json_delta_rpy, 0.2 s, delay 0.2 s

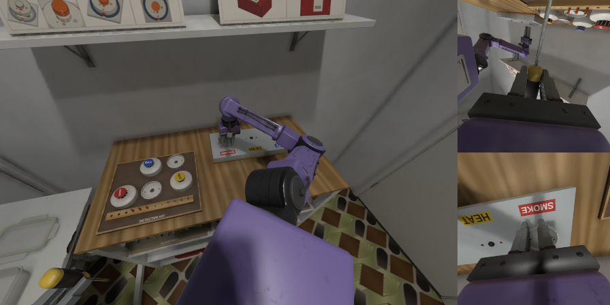R 336 -556 92, 0 -1 -100, 78 62 0, 20. L 396 80 194, 0 -100 -6, 100 0 0, 29. Base. Head -62 49. Camera 86 -70 647, 30 -58 -76, -89 -46 0

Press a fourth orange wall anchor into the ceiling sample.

{"right": {"position": {"x": 19.5, "y": 43.9, "z": 0.3}, "rotation": {"roll": 0.1, "pitch": 0.0, "yaw": 0.2}}, "left": {"grip": 0.00}}
